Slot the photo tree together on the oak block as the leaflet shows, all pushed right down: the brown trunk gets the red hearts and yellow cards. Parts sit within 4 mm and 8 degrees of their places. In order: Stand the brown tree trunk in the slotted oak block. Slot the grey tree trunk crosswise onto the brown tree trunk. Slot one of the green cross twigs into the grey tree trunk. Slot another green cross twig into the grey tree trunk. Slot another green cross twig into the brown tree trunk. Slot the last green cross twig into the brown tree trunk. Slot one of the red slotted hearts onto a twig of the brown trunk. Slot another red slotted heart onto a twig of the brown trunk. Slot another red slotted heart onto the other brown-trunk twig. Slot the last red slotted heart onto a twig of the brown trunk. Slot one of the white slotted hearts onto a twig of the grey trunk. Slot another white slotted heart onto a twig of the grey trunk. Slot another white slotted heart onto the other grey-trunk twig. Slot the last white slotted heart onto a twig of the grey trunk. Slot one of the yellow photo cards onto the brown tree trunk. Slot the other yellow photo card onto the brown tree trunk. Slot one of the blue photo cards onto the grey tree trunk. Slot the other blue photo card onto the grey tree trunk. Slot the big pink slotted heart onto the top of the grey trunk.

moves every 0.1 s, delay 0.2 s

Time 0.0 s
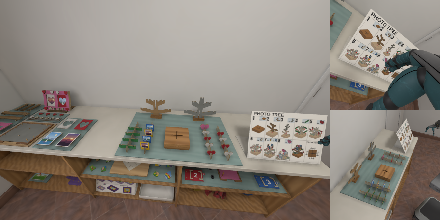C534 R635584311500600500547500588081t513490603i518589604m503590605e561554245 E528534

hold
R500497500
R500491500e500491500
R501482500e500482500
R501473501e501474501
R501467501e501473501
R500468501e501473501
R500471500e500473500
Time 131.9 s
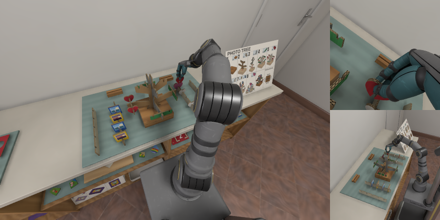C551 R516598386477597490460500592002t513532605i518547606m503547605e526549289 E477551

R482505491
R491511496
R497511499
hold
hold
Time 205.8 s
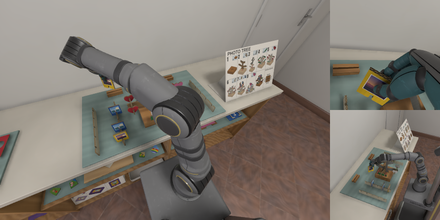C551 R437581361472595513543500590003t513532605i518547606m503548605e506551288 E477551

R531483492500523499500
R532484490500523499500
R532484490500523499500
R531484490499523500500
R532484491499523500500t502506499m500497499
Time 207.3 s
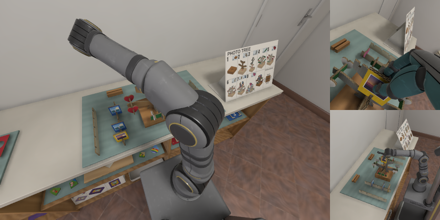C551 R471574354488595529592500540002t513532605i518547606m503547605e514548281 E477551

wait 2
R501502501
R501504500499499500500
R501506500t500506498
R501506500
R501507501
R501507501
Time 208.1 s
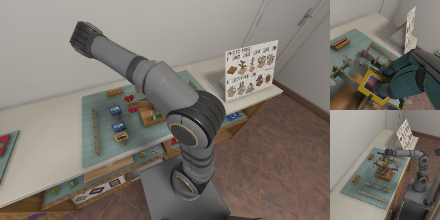C551 R471576354488595528591500541002t513532605i518547606m503547605e514548281 E477551

R501507501
R501507501
R501507501
R500507501
R500506501
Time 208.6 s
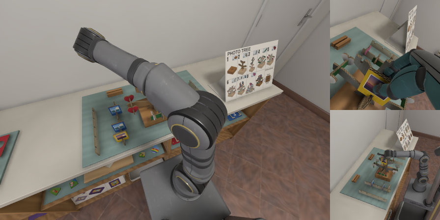C551 R471579354488595528591500541002t513532605i518547606m503547605e515548280 E477551

R500506500
R501507500
R501507500
R501506501
hold
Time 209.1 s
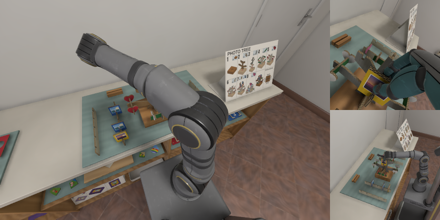C551 R471582354488595528591500541002t513532605i518547606m503547605e515547280 E477551

hold
hold
Rt500503499i499498500m500499500
Rt500501500i500500501m500500501
Rt500499500i500501500m500501500
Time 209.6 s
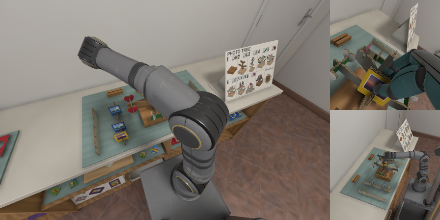C551 R471583354488595528591500541002t513532605i518547606m503547605e515547280 E477551

Rt500498500i500502499m500502500
Rt500497499i500503499m500503499
Rt500497500m500503500
Rt500493500i500506500m500506500
Rt500495500i500504500m500504500
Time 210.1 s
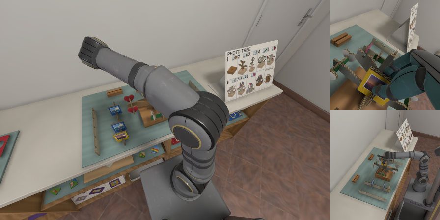C551 R471583354488595528591500541008t513529605i518550605m503550605e515547280 E477551

hold
hold
hold
hold
hold
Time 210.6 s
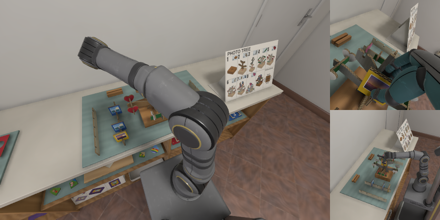C551 R471583354488595528591500541017t513524605i518554605m503554605e515547280 E477551

hold
R500491501
R501481500
R501468498500499500500
R503462492499497499500
R505469480498492499500
R508482467496487498500
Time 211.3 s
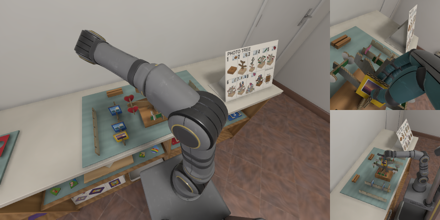C551 R471576354488595527591500541017t513524605i518554605m503554605e515547280 E477551

R510495456494482496500
R511502450493480495500
R509507452493478494500
R506511458493478494500
R502514468493478494500
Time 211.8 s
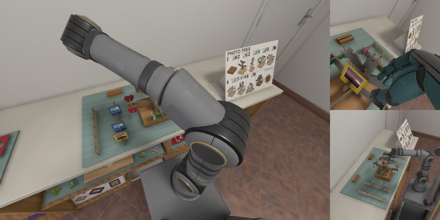C551 R474571337487597518580499560017t513524605i518554605m503554605e526546269 E477551

R498516477493478493500
R494518485494478493500
R492520490494478492500
R491521493495478492500
R490522494495478492500
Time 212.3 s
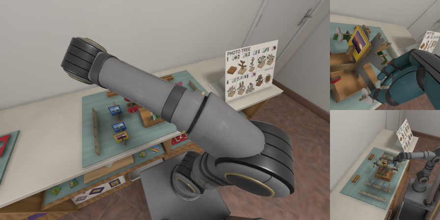C551 R474577325493600506556499583017t513524605i518554605m503554605e533548264 E477551

R490522494496477492500
R490522493497477492500
R490521493498477492500
R490521493498478491500
R489522493499478491500
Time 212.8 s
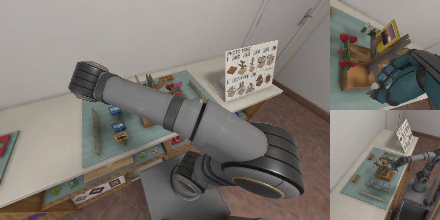C551 R470587321505600499525499597017t513524605i518554605m503554605e535548263 E477551

R486524492499478491500
R482526492500478492500
R476529491500478492500
R469532491501477491500
R464535490502478491500
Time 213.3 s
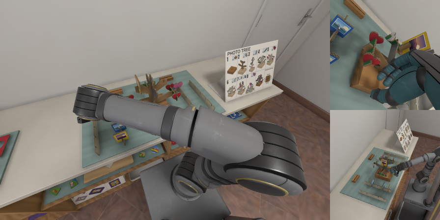C551 R464597318518598502493499600017t513524605i518554605m503554605e534548265 E477551

R464537491502480492500
R469537492502483494500
R479533495501488497500
R489527498
R496517500500498500500
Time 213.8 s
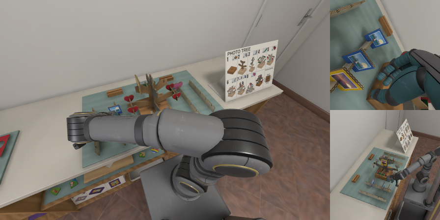C551 R451612314528595512464500593017t513524605i518554605m503554605e523546270 E477551

hold
hold
hold
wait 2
R501504502
R500509502
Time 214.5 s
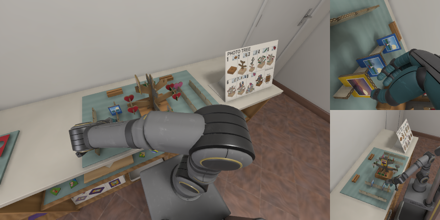C551 R449618314528595513461499592017t513524605i518554605m503554605e521546271 E477551

R500516502
R500520501
R501519501
R501515501
R501508501
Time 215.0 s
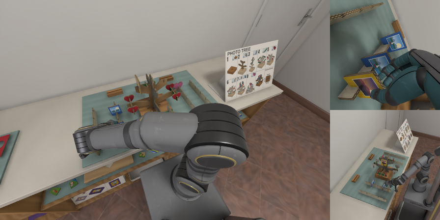C551 R449624314528595513461499592017t513524605i518554605m503554605e519547272 E477551

hold
hold
Rt500505500i500497500m500497500
Rt500507500i500495500m500495500
Ri500494500
Rt500506500i500494500m500495500
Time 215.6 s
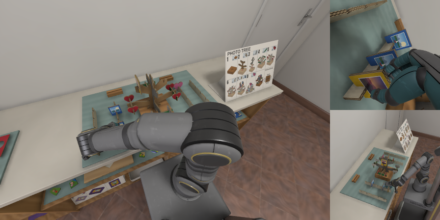C551 R449626314528595513461499592014t513526605i518553606m503553605e518547273 E477551

Rt500506500i500494500m500495500
Rt500506500i500494500m500495500
Rt500503499i499498499m500499500
Rt500508497i499496498m501499499
hold
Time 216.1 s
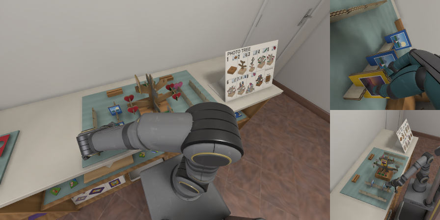C551 R449626314528595513461499592003t513531606i518546607m503547606e518547273 E477551

hold
Rt501506498m500498499
hold
hold
hold
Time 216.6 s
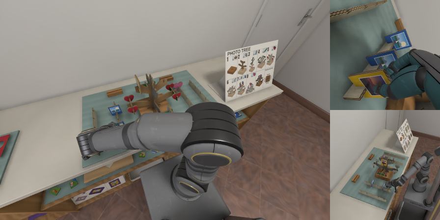C551 R449626314528595513461499592002t513532605i518547606m504548606e518547273 E477551

R501498500
R501491500
R501482500
R499472502500499500500
R498464505500498500500
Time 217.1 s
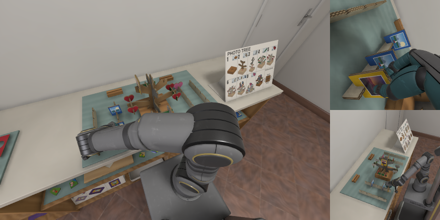C551 R449624314528595513461500592002t513532605i518547606m504548606e519546272 E477551

R494457512500493500500
R490452521500489500500
R485449529500484500500
R482447535500481500500
R481446537500480500500
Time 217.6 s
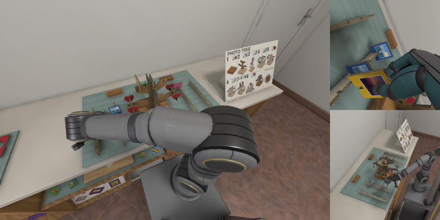C551 R445606319527595516451500587002t513532605i518547606m504548606e523546271 E477551

R480446538500479500500
R481447538501479500500
R481446538501479500500
R482446538501479500500
R484447539501479500500
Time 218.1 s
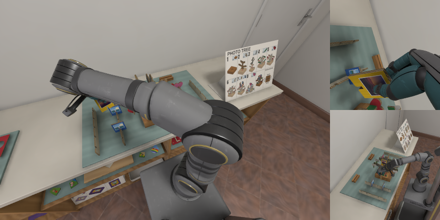C551 R436580337520595523425500566002t513532605i518547606m504548606e518547275 E477551

R491450539501478500500
R500454538501477500500
R512461537501476500500
R523468535501476501500
R536476533500476501500
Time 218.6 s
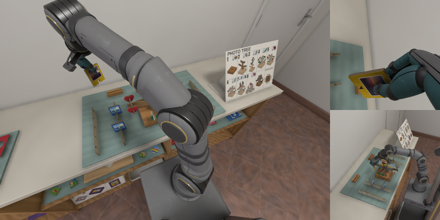C551 R434561353512595529408500538002t513532605i518547606m504548606e508550286 E477551

R546483530500477500500
R556490528500477500500
R561495526501477500500
R566499524501478500500
R567503520500478500500
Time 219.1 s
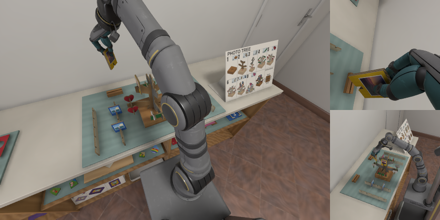C551 R452555364502595532400499508002t513532605i518547606m504548606e512551293 E477551

R567509514500479500500
R566515508500479500500
R565521501500480500500
R563526496500482499500
R555530493500484499500
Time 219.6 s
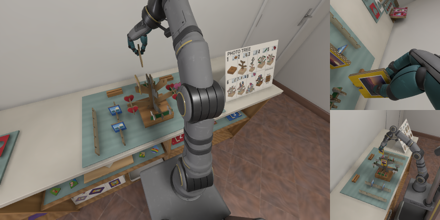C551 R480559369491595531403499477002t513532605i518547606m504548606e521551295 E477551

R545532492500487499500
R529530495
R516525498500496499500
R505516500
hold
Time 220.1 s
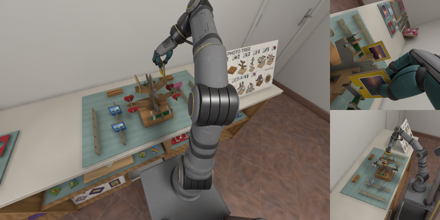C551 R498572366487595530408499461002t513532605i518547606m504548606e524549291 E477551

hold
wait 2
R501500500499500501500
R502502499497500503500
R502504499497500504500
R501506499
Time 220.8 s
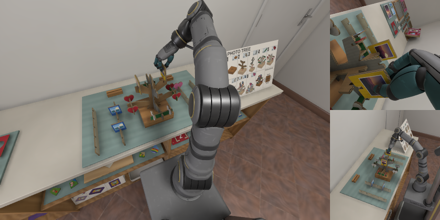C551 R498574366487595529408499461002t513532605i518547606m504548606e525549291 E477551

R501507500499500501500
R501507500
R501507501
R500507501
R500507501
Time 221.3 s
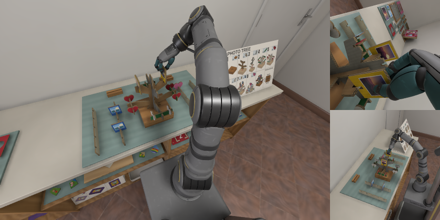C551 R498576366484595527408495461002t513532605i518547606m504548606e525549290 E477551

R500507501
R500507500
R500507500
R500507500
R500507501
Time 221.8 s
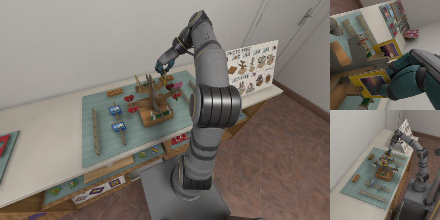C551 R498580366484595527408496461002t513532605i518547606m504548606e525549290 E477551

R500507501
hold
hold
R500500500
hold
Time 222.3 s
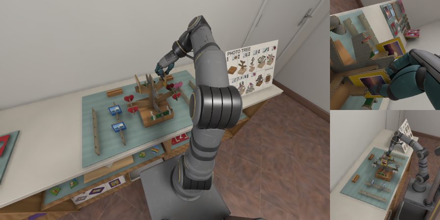C551 R498582366484595527408496461002t513532605i518547606m504548606e525549289 E477551

hold
Rt501503499i500498499m500499499
Rt501500500i500499500m500499500
Rt500499500i500501500m500501500
Rt500498500i500502500m500502500
Rt500498500i500503500m500503500
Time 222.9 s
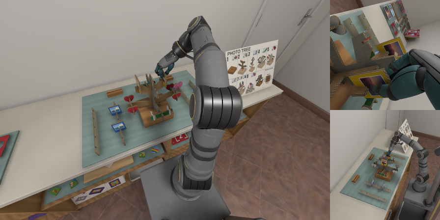C551 R498582366484595527408496461004t513531605i518548606m504548605e525549289 E477551

Rt500497500i500503500m500504500
Rt500494500i500506500m500506500
Rm500504500
Rm500502500
Ri500501500
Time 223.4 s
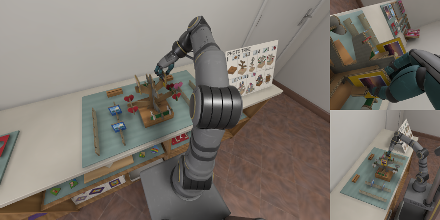C551 R498582366484595527408496461013t513527605i518552606m504553605e525549289 E477551

hold
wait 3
R500492501
R500482501
R497468501500501500500
R493460502499503500500
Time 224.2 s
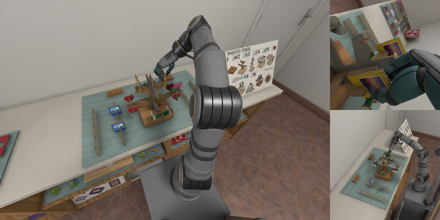C551 R498579366484595527408496461017t513524605i518554606m503554605e525549290 E477551

R482463504498508500500
R472472506497513499500
R460482509497518499500
R454487510496521499500
R450488511496523499500
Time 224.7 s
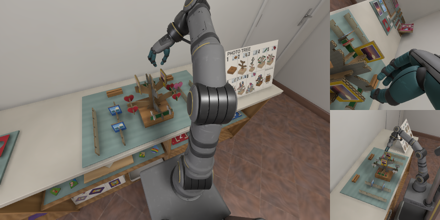C551 R490567368489596526404496473017t513524605i518554606m503554605e523550293 E477551

R449488511496523499500
R449488511496523499500
R450489512496523500500
R450490511496523500500
R450490510496523501500
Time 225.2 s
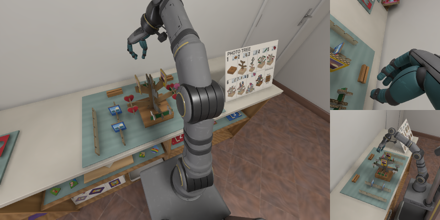C551 R469562372499598522400497507017t513524605i518554606m503554605e517552297 E477551

R450494505495523501500
R451499499495523502500
R452508489495523502500
R454516479496523502500
R457525468496523502500
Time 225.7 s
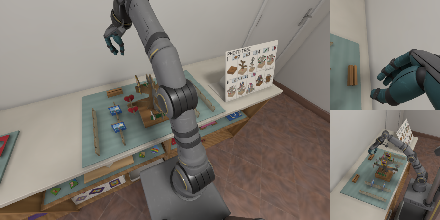C551 R448560373504599514408498540017t513524605i518554606m503554605e506557303 E477551

R462532460497522502500
R471539456497521502500
R481544454497520502500
R494548455496519503500
R504551456496519503500
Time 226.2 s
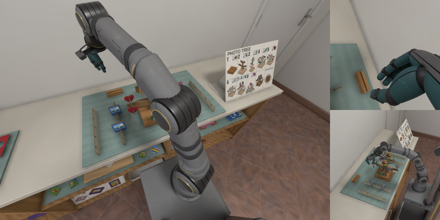C551 R433574357505600508426499567018t513524605i518554606m503554605e507550287 E477551

R513552458497518503500
R518553459497517502500
R521553460497517502500
R522553461497516502500
R520551465497515502500
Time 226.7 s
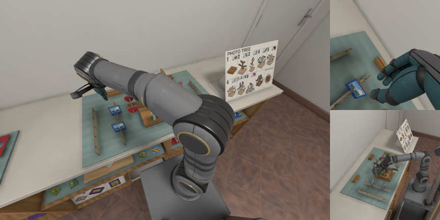C551 R437596338502600503446499584018t513524605i518554606m503554605e519547276 E477551

R517547471498512502500
R511539481498508501500
R506529491
R503517498499502500500
R501508500
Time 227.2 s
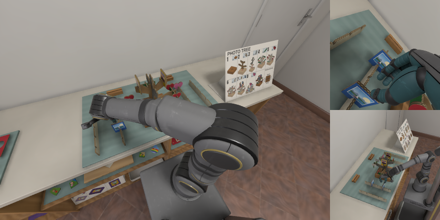C551 R443615327500600500460500592018t513524605i518554606m503554605e524546272 E477551

hold
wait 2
R500504502
R500509503
R501517503
R501520502
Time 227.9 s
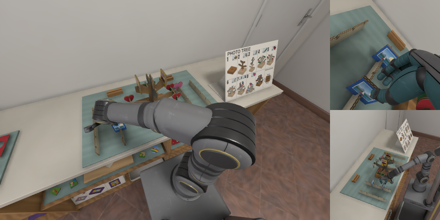C551 R443618327500600500461500592018t513524605i518554606m503554605e523546272 E477551

R501520501
R500515500
R500509501
hold
R501501501
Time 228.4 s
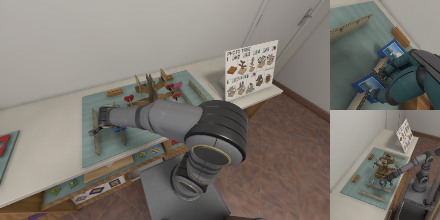C551 R443625327500600500460500592018t513524605i518554606m503554605e520546274 E477551

Rt500505500i500495500m500497500
Rt500507500i500493500m500495500
Rt500507500i500493500m500495500
Rt500507499i500492499m500494500
Rt500507499i500493499m500494500
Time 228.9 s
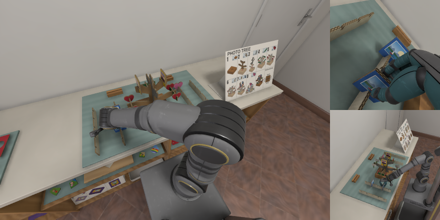C551 R443626327500600500461500592009t513529605i518550606m504551606e520546274 E477551

Rt500502499i500497499m500494499
Rt500504499i499497499m500499499
Rt500507497i499496498
Rt500508497
hold
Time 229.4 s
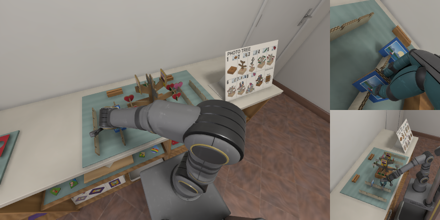C551 R443626327500600500461500592003t513530605i518546606m503547606e520546274 E477551

Rt501506498m500498499
hold
hold
R500492501
R500483501
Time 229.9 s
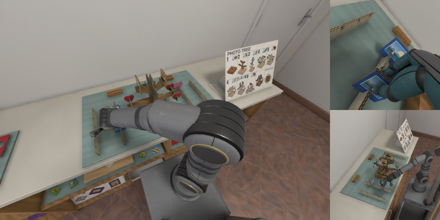C551 R443626327500600500461500592003t513532604i518546606m503548605e520546274 E477551

R501471501
R503463501
R505454503
R509448505
R513442507
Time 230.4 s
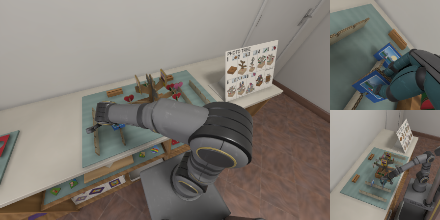C551 R443616327500600500461500592003t513532604i518546606m503548605e525546271 E477551

R518439509
R526440512
R534445515e520503495
R543452518
R549458521500501499500
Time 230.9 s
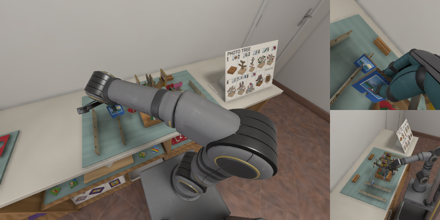C551 R450592331500600500461500592003t513532604i518546606m503548605e532547268 E477551

R553462523
R554465524
R555469524
R555474523
R550486521
